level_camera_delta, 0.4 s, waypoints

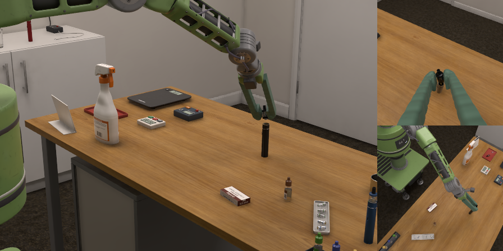R 234 631 1858, 28 77 57, 95 -15 -26, 18. Camera 784, 0 34 94, 100 0 0

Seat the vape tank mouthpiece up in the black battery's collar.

R501514495500500500482
